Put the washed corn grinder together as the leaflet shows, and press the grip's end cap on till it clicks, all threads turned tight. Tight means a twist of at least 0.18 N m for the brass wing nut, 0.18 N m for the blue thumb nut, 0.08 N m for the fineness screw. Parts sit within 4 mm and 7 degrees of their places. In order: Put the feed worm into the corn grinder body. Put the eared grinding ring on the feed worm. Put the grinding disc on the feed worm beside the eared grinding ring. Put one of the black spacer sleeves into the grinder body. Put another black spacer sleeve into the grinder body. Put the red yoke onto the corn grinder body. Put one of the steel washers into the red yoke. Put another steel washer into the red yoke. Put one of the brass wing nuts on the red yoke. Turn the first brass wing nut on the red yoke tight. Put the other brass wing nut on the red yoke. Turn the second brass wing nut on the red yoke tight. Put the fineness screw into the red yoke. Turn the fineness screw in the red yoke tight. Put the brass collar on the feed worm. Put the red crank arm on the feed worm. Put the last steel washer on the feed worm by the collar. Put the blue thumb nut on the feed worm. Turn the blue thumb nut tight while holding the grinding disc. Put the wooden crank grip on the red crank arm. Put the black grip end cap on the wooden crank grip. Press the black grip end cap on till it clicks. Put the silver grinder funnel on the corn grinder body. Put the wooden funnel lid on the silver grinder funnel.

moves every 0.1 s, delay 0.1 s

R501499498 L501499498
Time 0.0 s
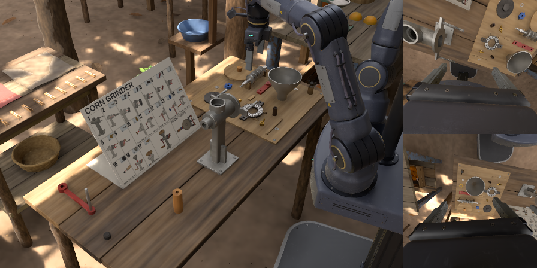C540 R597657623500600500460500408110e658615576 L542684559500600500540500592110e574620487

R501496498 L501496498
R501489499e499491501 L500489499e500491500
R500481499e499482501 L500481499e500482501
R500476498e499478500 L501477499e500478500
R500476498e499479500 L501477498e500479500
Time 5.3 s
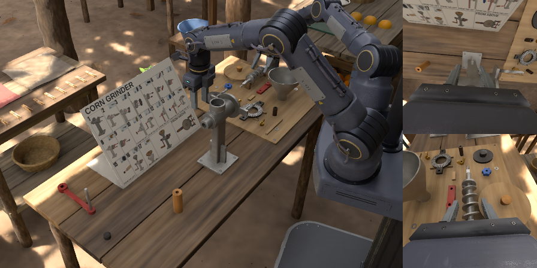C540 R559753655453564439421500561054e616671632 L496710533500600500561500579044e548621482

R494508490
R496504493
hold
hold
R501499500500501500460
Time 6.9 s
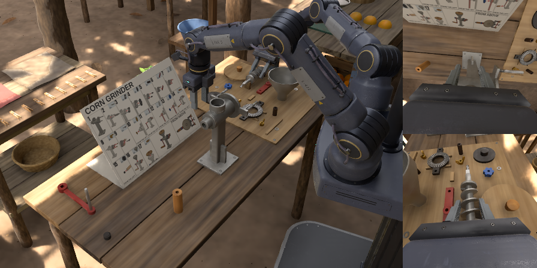C540 R556757651453564440421500561043e614671631 L496710533500600500561500579044e548621482

hold
R501487499
R501475498
R500465497
R499463495
R498464486
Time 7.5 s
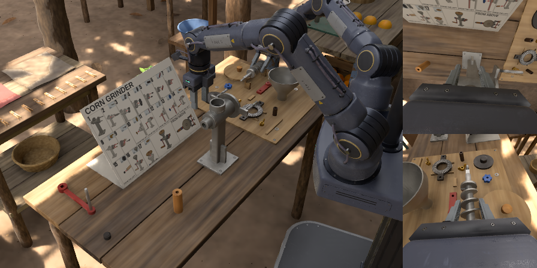C540 R557747651453565440421500562043e615664631 L496710533500600500561500579044e548621482

R496467474
R495470462
R495472454
R496475451
R496477450
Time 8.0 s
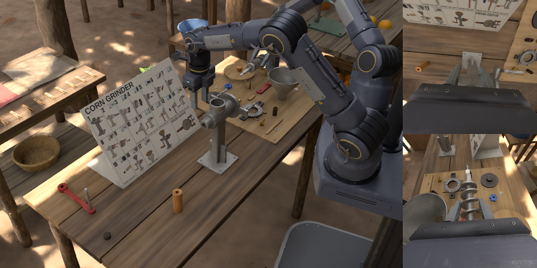C540 R554732633453565440421500562043e618643624 L496710533500600500561500579044e548621482

R495480450
R495481448
R495482447
R495483448
R494485448
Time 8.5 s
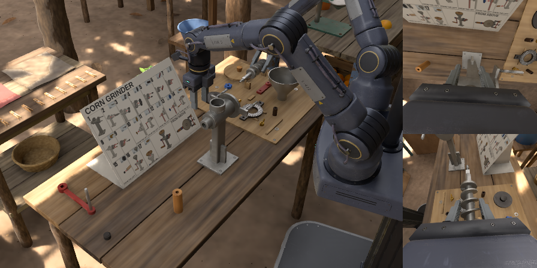C540 R551723606453565440421500562043e621626613 L496710533500600500561500579044e548621482

R493487448
R493488447
R492488447
R491489448
R490491451
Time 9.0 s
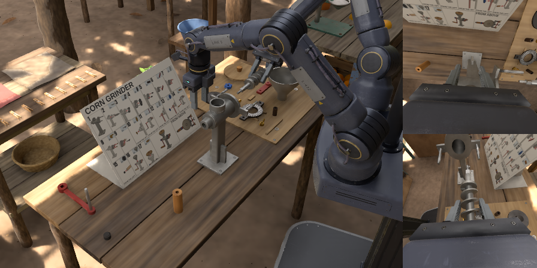C540 R547717578453565440421500562043e623618604 L496710533500600500561500579044e548621482

R489494461
R490496474
R494498487
hold
hold
